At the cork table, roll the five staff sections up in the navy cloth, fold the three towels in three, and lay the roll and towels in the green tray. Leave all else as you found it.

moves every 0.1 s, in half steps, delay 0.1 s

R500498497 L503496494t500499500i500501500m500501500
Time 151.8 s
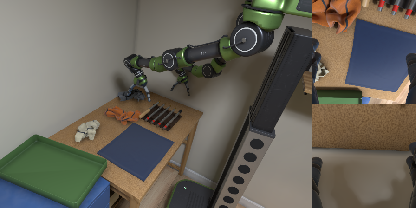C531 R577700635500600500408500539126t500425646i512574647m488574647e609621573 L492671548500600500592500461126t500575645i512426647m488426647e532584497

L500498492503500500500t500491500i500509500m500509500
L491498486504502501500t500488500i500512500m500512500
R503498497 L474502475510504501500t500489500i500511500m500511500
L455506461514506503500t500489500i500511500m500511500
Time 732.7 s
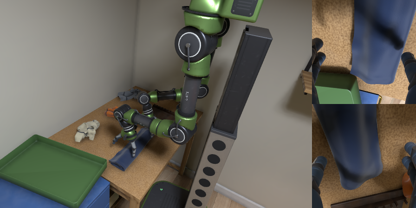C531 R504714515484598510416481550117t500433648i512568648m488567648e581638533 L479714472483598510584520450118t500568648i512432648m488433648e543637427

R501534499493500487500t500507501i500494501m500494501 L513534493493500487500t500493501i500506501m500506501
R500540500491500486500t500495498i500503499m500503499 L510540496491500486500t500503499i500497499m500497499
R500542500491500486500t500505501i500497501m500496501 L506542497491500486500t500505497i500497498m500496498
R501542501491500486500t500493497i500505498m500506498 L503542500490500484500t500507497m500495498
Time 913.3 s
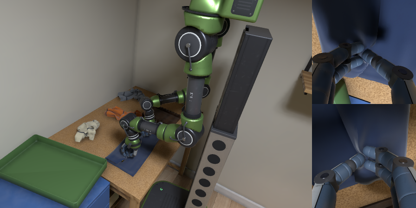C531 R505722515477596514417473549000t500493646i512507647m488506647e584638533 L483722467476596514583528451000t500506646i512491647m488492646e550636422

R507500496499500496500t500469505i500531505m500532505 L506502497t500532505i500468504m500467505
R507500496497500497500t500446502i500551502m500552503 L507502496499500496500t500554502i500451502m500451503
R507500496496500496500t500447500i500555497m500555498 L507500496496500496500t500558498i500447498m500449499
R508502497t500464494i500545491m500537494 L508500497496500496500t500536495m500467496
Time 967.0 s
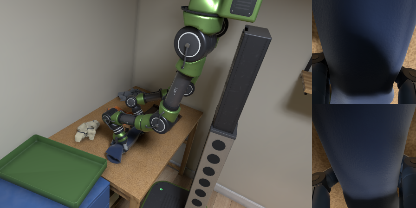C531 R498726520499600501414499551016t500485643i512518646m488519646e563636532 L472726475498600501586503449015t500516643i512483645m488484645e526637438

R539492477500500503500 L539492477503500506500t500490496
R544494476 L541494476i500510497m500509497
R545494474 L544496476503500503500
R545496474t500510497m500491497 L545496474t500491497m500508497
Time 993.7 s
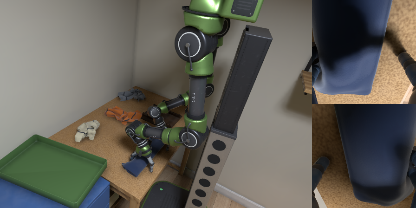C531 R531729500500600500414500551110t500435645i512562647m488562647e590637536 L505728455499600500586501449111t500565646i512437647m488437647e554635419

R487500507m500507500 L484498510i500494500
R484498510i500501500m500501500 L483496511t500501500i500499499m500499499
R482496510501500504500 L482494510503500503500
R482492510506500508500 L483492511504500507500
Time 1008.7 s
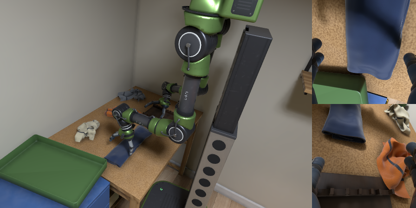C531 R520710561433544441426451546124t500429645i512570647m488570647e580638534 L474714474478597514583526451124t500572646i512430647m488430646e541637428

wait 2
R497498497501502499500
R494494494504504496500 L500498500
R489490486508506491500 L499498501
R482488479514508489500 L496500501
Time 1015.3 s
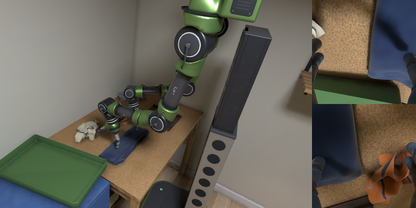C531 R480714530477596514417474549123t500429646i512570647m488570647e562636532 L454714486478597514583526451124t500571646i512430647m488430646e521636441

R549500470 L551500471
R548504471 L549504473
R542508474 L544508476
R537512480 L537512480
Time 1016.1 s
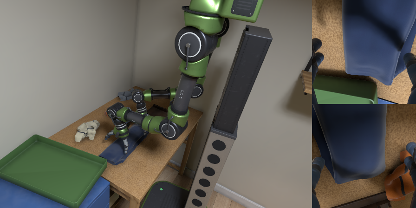C531 R492716523477596514417473549124t500429645i512570647m488570647e574637532 L466716479478597514583526451124t500571646i512430647m488430646e534637433

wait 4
R503498500
hold
hold
hold
R503502500 L504502499
R503506500 L507506496
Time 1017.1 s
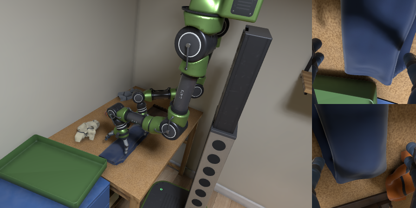C531 R493716523477596514417474549124t500429645i512570647m488570647e574637532 L466716479478597514583526451124t500571646i512430647m488430646e534638433

R503514500 L511514494
R501520499501500501500 L511520494500500503500
R501524499 L510524496
R500526500500500503500 L504526499
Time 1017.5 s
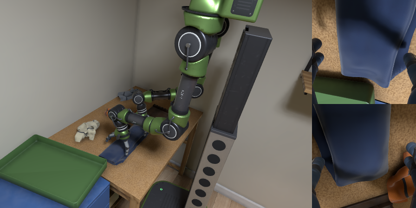C531 R493719523477596514417473549124t500429645i512570647m488570647e574637532 L468719478477596514583527451124t500571646i512430647m488430646e535638433

R500522500500500503500 L501522499501500501500
R499516501 L500516500
L500508500
R499502501 L497502503
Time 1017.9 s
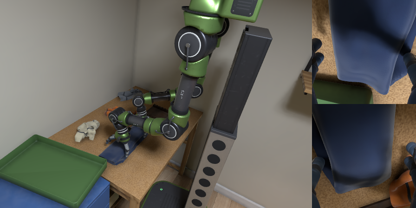C531 R493722523476596514418472549124t500429645i512570647m488570647e573637532 L468722478477596514583527451124t500571646i512430647m488430646e535638433

R496500504 L496500504
R492500506 L492498506
R490498507 L490498507
R487498507 L486498509
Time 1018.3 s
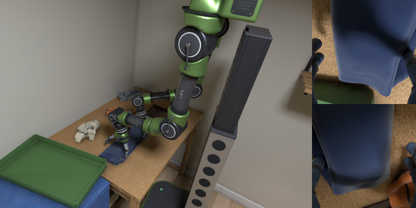C531 R491723524476596514418472549124t500429645i512570647m488570647e572637532 L466723479477596514583527451124t500571646i512430647m488430646e533637434

R489498509 L486498509
R487500510 L484498510
R487500510 L486500509
R486498509 L486500509
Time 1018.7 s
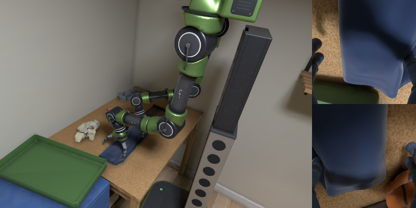C531 R489723525476596514418472549124t500429645i512570647m488570647e570637532 L464723480477596514583527451124t500571646i512430647m488430646e531637435

R486498509 L486498509
R486498509 L486498509
R487500507 L487498510
R489500506t500501501 L489500509
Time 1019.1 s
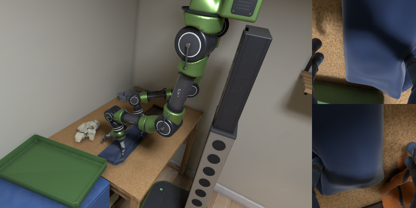C531 R487723527476596514417472549125t500428645i512570647m488570647e567637532 L461723482477596514583527451124t500571645i512430647m488430646e529637437

R492500506 L490500507
hold
Rt500502501 L499498501
hold
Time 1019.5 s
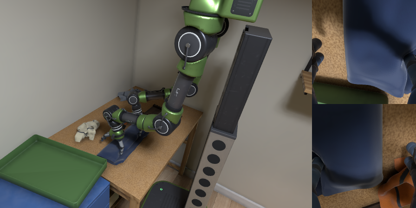C531 R485723528476596514418472549124t500428646i512570647m488570647e566636532 L460723483477596514583527451124t500571645i512430647m488430646e526637438

hold
R500498500 L500500500
R499500501 L499500501
R496500504 L494498503
R493500504 L493498504t500501500
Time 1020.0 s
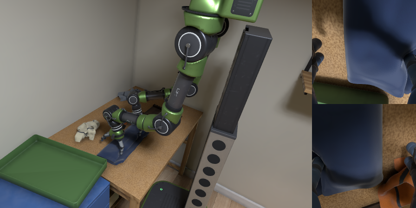C531 R485723528476596514418472549124t500429646i512570647m488570647e565636532 L459723483477596514583527451124t500571645i512430647m488430646e526637438

R492498506 L490498507
R490498507t500502500 L489498509t500499500
R489498509 L489498509
R487498507 L489500509
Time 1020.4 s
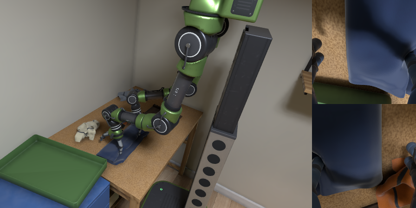C531 R483723529476596514417472549125t500428645i512570647m488570647e564636532 L458723484477596514583527451126t500573645i512430647m488430646e525636440

R489500506 L489500506
R492500506 L489498506
R494500506 L492498506t500498501
R496500504t500503501
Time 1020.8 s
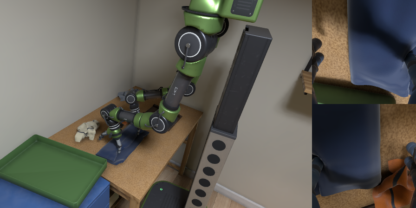C531 R481722530476596514417472549125t500428645i512570647m488570647e562636532 L456723485477596514583527451125t500572645i512430647m488430646e522636441

hold
hold
Rt500503502
Rt500504502
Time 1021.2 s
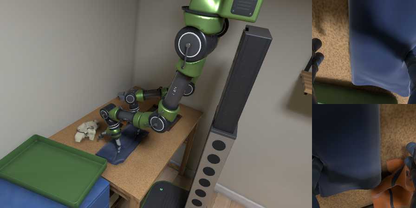C531 R481722530476596514417473549125t500428645i512570647m488570647e561636532 L455723485477596514583527451125t500572645i512430647m488430646e522636441

hold
Lt500497501
R500500500 L500500500
R499500499500500500500 L499500501499500499500
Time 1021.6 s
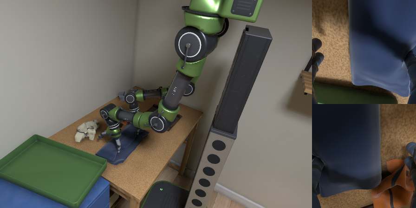C531 R481722530476596514417473549124t500429646i512570647m488570647e561636532 L455723485477596514583527451124t500572645i512430647m488430646e522636441

R496502499499500496500 L497502500497500497500
R493506499496500493500 L494504500496500493500t500498501
R489510497493500487500 L492508500493500487500
R489512497490500484500 L490512501490500482500
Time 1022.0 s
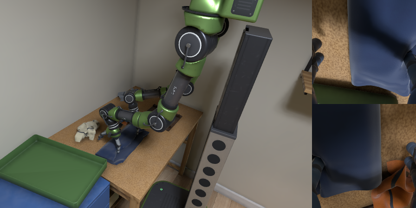C531 R480723530478597513417475550124t500429646i512570647m488570647e559635532 L455723485478597513583525450124t500571646i512430647m488430646e520635443

R487514496489500480500 L490514501489500480500
R489516500489500480500 L490514501487500479500
R490516501489500480500 L493514501487500479500
R492514503487500482500 L493514501487500482500
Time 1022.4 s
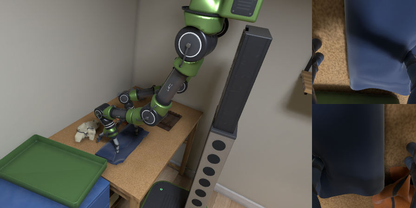C531 R478726529491599506414489551124t500429646i512570647m488570647e545631534 L453726486491599506585510449124t500571646i512430647m488430646e507630451

R494512503489502483500t500504501 L496512501489500483500
R496510501493502487500 L496508501493500487500
R499506501496502493500 L499504501496500493500
L500502500499500496500
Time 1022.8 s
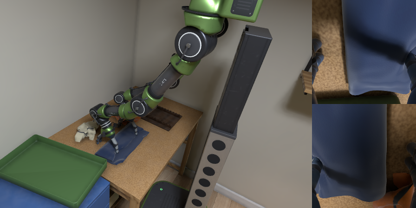C531 R478727530500600500414500551125t500428645i512570647m488570647e536626535 L452728486501600500586499449124t500572646i512430647m488430646e498625456

Rt500506502
hold
hold
hold
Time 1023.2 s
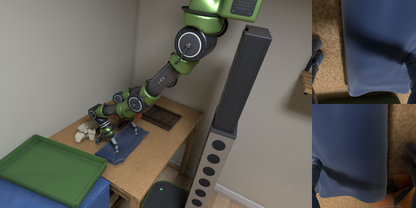C531 R478728530502600499414502551124t500428645i512570647m488570647e534625535 L452728486503600499586497449124t500571646i512430647m488430646e496624458

hold
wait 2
Rt500506502
hold
R499500499e503510500 Le507514496
